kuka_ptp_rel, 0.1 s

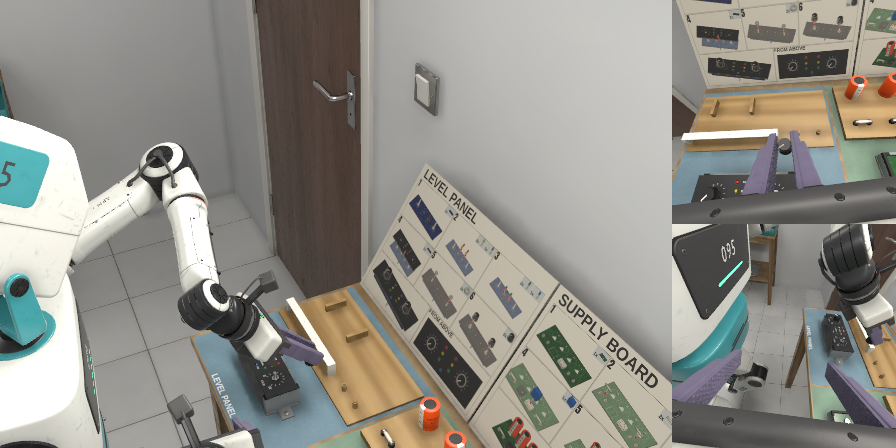R joints 32 48 6 139 -60 96 -17, 264 -127 179, -4 79 -61, 100 5 0, 128. L joints 111 18 -102 117 -115 90 111, 499 55 105, 67 12 -74, 19 -98 1, 19. Torso joints 253. Camera 242 -866 1056, 26 77 -58, 94 -33 -2

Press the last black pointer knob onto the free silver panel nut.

R: PTP_REL {A1 -0.12, A2 -0.02, A3 0.05, A4 0.08, A5 -0.05, A6 -0.01, A7 -0.03}
L: PTP_REL {A1 0.76, A2 -1.38, A3 -0.14, A4 1.45, A5 2.70, A6 2.10, A7 5.44}
L: GRIP(0.0)
